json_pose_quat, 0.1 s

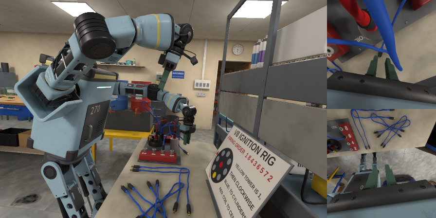R 456 -218 443, -30 -3 -95, 13 -99 -1, 21. L 607 153 79, -1 2 -100, 67 74 1, 21. Base. Camera 512 -855 455, -7 98 -16, 100 8 5
{"right": {"position": [0.456, -0.218, 0.443], "rotation": [0.007, 0.986, 0.064, -0.154], "gripper": 0.021}, "left": {"position": [0.607, 0.153, 0.079], "rotation": [0.008, -0.359, -0.933, -0.006], "gripper": 0.021}, "base": [0.000, 0.000, 0.000]}

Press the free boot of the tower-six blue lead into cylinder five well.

{"left": {"position": [0.604, 0.154, 0.058], "rotation": [0.008, -0.357, -0.934, -0.005]}}
